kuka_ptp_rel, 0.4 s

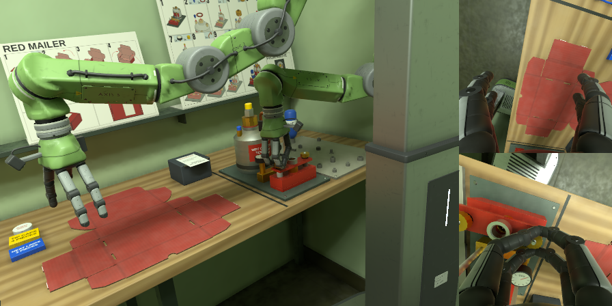R joints -71 6 19 78 133 131 84, 216 207 83, -2 -1 -100, -48 87 0, 0, tips 19 1 139, 18 7 144, -18 3 141, -18 -3 142. L joints 91 34 25 43 135 127 -112, 71 763 180, 0 0 -100, 92 40 0, 126, tips 18 74 147, 18 -74 147, -18 -74 147, -18 74 147. Torso joints 823. Base. Camera -633 701 458, 88 -35 -31, -41 -91 -12

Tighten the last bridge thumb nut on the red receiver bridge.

R: PTP_REL {A1 -0.39, A2 -0.41, A3 0.23, A4 0.36, A5 -0.17, A6 0.74, A7 0.22}
R: SET_index({index_x 0.0, index_y -0.9, index_z -0.7})
R: SET_ring({ring_x 0.0, ring_y 0.8, ring_z -1.0})
L: PTP_REL {A1 0.12, A2 -0.18, A3 0.20, A4 0.12, A5 -0.06, A6 0.18, A7 -0.22}
SET_base({forward 0.4, left 0.2, turn_left -0.03})
